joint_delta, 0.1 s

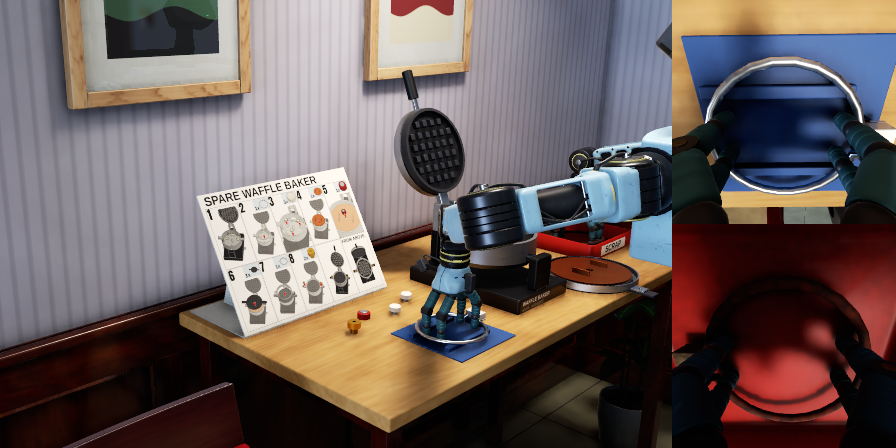R joints 79 62 -95 68 -89 74 6, 519 -461 18, 0 0 -100, -100 1 0, 94, tips 18 -55 131, 19 55 131, -19 55 131, -19 -54 131. L joints 79 74 -100 121 -104 74 -42, 384 287 21, 0 0 -100, -3 -100 0, 91, tips 19 54 131, 19 -53 131, -19 -53 132, -19 53 131. Torso joints 666. Base. Camera -495 1502 664, 68 -68 -28, -71 -71 1

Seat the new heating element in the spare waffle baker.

R500499500498501501499481t500511500i500489500m500489500r500511500 L500500500500500500500509t500504500i500496500m500495500r500505500 B500500500
